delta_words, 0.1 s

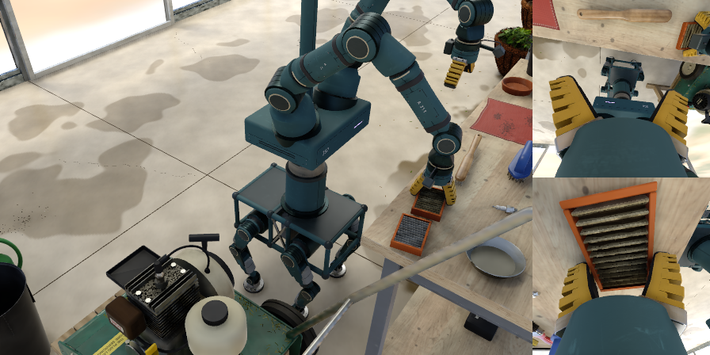R 466 900 1052, 0 100 0, -89 0 45, 71. L 552 651 1281, 0 100 0, -63 0 -78, 87. Camera 1819, -1 62 79, 100 1 0

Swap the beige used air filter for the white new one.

R down 4 tipaway 0 close 12 L right 1 near 1 tipaway 0 open 1
